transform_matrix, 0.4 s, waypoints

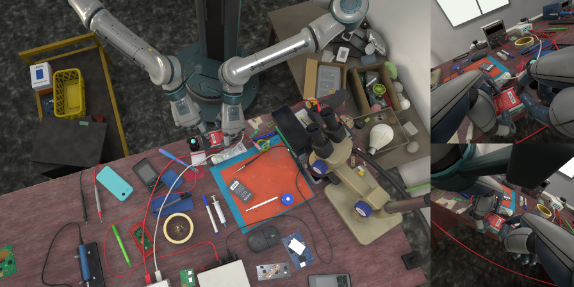R 527 155 19, -13 20 -97, 82 57 1, 0, tips 32 78 94, 28 107 117, 5 29 74, -8 26 69, -19 28 64. L 549 230 12, 23 -23 -95, -83 -55 -6, 19, tips 17 -21 105, 17 -76 106, 7 -34 78, -8 -29 70, -18 -30 62. Camera 860 341 1011, -27 -11 -96, -32 95 -2
right matrix: -0.558 0.820 -0.128 0.527 0.796 0.573 0.195 0.155 0.233 0.007 -0.972 0.019; gripper: 0.000; thumb: 0.032 0.078 0.094; index: 0.028 0.107 0.117; middle: 0.005 0.029 0.074; ring: -0.008 0.026 0.069; little: -0.019 0.028 0.064
left matrix: 0.508 -0.831 0.226 0.549 -0.800 -0.552 -0.235 0.230 0.320 -0.062 -0.945 0.012; gripper: 0.019; thumb: 0.017 -0.021 0.105; index: 0.017 -0.076 0.106; middle: 0.007 -0.034 0.078; ring: -0.008 -0.029 0.070; little: -0.018 -0.030 0.062

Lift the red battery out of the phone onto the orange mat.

right matrix: -0.553 0.823 -0.128 0.524 0.800 0.568 0.193 0.160 0.232 0.004 -0.973 0.014; index: 0.028 0.110 0.116; ring: -0.009 0.026 0.069; little: -0.018 0.028 0.065
left matrix: 0.509 -0.832 0.223 0.551 -0.798 -0.553 -0.239 0.231 0.322 -0.056 -0.945 0.009; gripper: 0.018; index: 0.017 -0.075 0.106; middle: 0.006 -0.037 0.085; ring: -0.009 -0.031 0.077; little: -0.017 -0.032 0.068
